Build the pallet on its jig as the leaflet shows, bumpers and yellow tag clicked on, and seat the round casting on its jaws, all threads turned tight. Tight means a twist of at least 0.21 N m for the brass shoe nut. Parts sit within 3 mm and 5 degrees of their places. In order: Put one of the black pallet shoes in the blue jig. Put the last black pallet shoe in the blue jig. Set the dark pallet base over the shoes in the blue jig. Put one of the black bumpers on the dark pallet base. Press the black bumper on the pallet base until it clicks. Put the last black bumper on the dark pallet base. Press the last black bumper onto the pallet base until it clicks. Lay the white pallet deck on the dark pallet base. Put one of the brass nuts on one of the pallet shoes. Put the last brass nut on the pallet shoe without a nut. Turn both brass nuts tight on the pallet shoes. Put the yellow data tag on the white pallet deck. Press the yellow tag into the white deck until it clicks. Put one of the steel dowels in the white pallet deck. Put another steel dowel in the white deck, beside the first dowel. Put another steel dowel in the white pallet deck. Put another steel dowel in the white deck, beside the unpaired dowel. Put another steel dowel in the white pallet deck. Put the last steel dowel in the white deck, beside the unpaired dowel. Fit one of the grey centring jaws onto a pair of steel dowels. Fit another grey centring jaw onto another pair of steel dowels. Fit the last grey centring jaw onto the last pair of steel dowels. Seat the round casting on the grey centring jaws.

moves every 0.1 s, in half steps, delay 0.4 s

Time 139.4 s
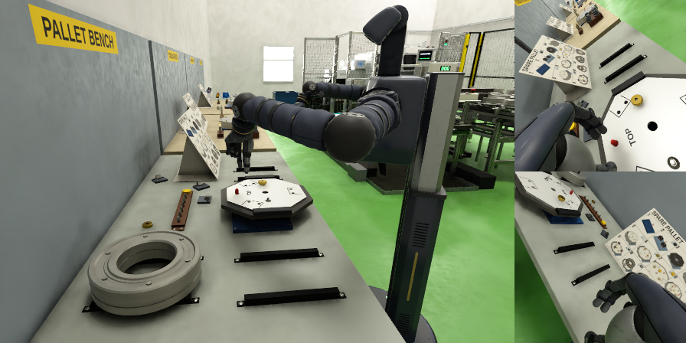C520 R546574620500600500416500445034t515522624i524571626m507571626r490540566l479539560e642533647 L488573476500600500523500403040t515480625i523426626m506426626r490460566l479461559e540532390

R498500496 B525501562
L499502498 B528502568
R497500499 B530502574
L499500498502498499500 B530502574
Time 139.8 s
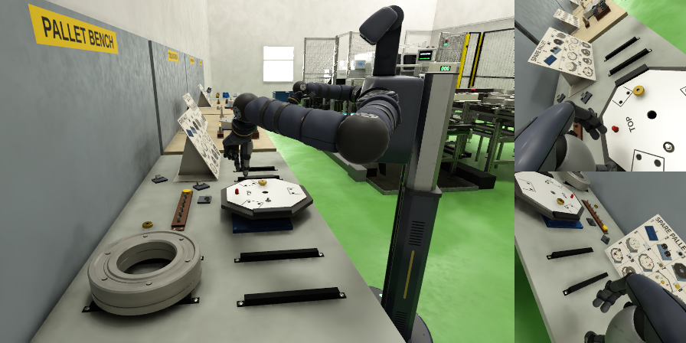C520 R531574615500600499421499438034t515522624i524571626m507571626r490540566l479539560e625533650 L487573466499600500532500405040t515480625i523426626m506426626r490460566l479461559e546532385

B529502573
L504500498500500500500 B529502570
B527502564
L500500500 B523502556
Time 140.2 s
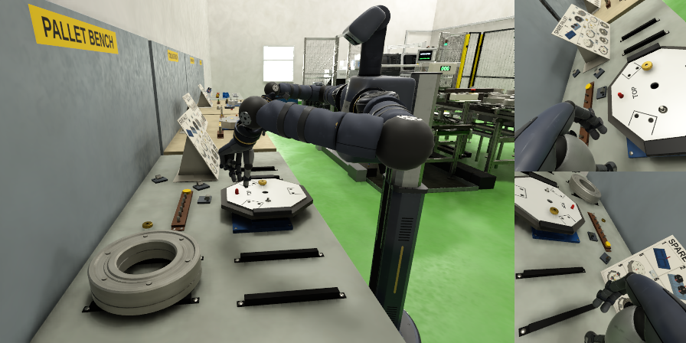C520 R499574597500600499436499423034t515522624i524571626m507571626r490540566l479539560e584533651 L487573443499600500551500414040t515480625i523426626m506426626r490460566l479461559e562532376

B519501547
B515501535
R504498503 L502498504 B510501523
R505498504 B504501511
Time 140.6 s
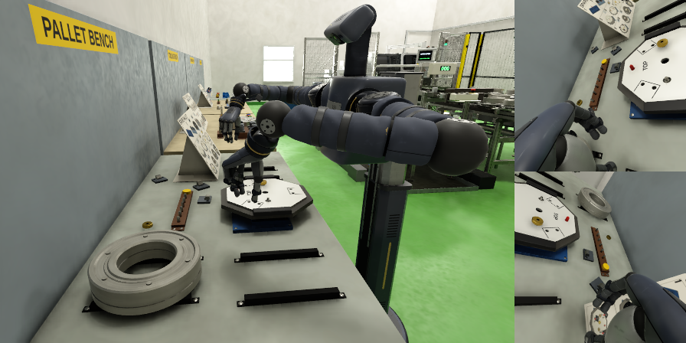C520 R470574573500600500454500411034t515522624i524571626m507571626r490540566l479539560e541534644 L492573419500600500568500427040t515480625i523426626m506426626r490460566l479461559e579532370

L500498504
hold
hold
hold
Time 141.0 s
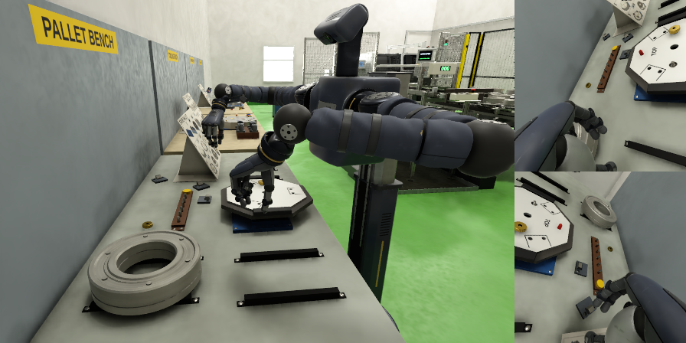C520 R457574557500600500465500406034t515522624i524571626m507571626r490540566l479539560e520534636 L496573407500600500576500435040t515480625i523426626m506426626r490460566l479461559e589532369

R494502489500502500500t500498500i500503500m500503500 B500500500
R490506476500504500500t500493500i500507500m500507500
R480512458500508500500i500507500m500507500
R470518439500512500500
